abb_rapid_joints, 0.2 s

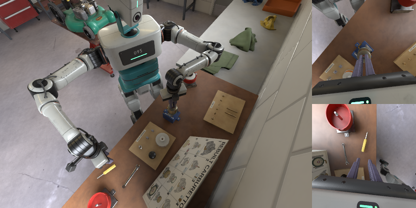R joints 115 46 -121 73 -70 84 -84, 545 -360 142, 0 0 -100, -96 -27 0, 32. L joints 89 26 -81 103 91 -98 -111, 421 73 124, 0 0 -100, 15 99 0, 9. Torso joints 397. Base. Camera 782 -146 864, -49 16 -86, 42 90 -7
T_ROB_R: MoveAbsJ [114.8,46.1,-120.7,73.4,-70.1,83.6,-84.2], vmax, fine, tool0;
T_ROB_R: g_MoveTo 31.6;
T_ROB_L: MoveAbsJ [89.0,25.6,-81.2,103.4,90.9,-98.5,-110.8], vmax, fine, tool0;
T_ROB_L: g_MoveTo 9.1;
Set_torso [396.7];
Set_base [0.0,0.0,0.0];

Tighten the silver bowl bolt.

T_ROB_R: MoveAbsJ [114.9,46.1,-120.7,73.5,-70.1,83.6,-84.2], vmax, fine, tool0;
T_ROB_L: MoveAbsJ [89.0,25.7,-80.9,103.4,90.9,-98.6,-137.0], vmax, fine, tool0;
T_ROB_L: g_MoveTo 6.1;
